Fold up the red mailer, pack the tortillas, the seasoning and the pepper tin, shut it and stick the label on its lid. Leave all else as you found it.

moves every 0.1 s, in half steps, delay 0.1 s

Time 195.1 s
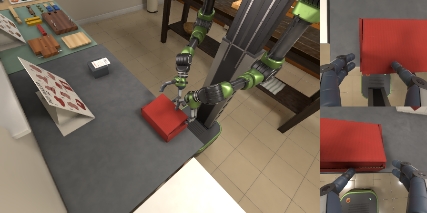C554 R528690413445578470433480571084t500449645i512550647m488550647e583627518 L547686374472594483443498582083t500550646i512450646m488450647e647630412

R502470560 L509540509
R490466557 L505538506t500501500
R479464552 L504534504
R477464547 L502528502t500502500
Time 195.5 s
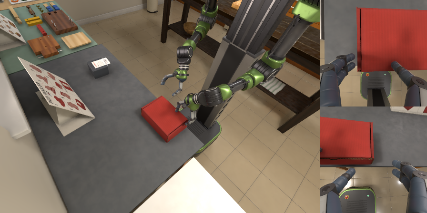C554 R528685424445578470433480571084t500449645i512550647m488550647e590623525 L548692375472594483442497582082t500549645i512450646m488450647e648630413

R481476530 L502518502
R492488515 Lt500502500
hold
L502502500498500498500
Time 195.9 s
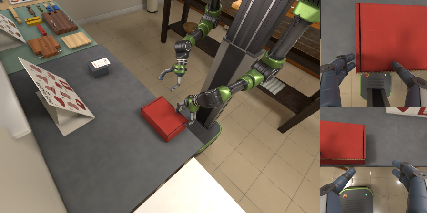C554 R525681429445578470433480571084t500449645i512550647m488550647e596622526 L548695376471594484442497582083t500550645i512450646m488450647e648630413

L500482500t500502500
L502462500
L506442497
L516440496
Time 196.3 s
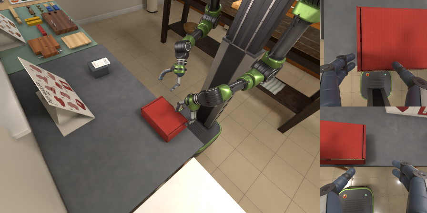C554 R525681429445578470433480572084t500449645i512550647m488550647e596622526 L548691375472594483442498582084t500552645i512450646m488450647e649630413

L525444491t500499500
L531452489
L523468490
L514486495
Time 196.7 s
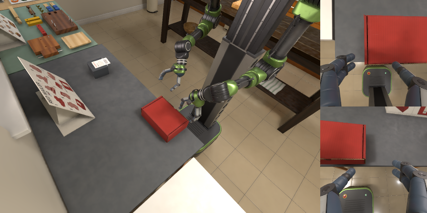C554 R525681429445578470433480572084t500449645i512550647m488550647e596622526 L553681374472594483442498582084t500551645i512450646m488450647e651630415

hold
hold
hold
R500498500 L500498502
Re500508500 Le500510498
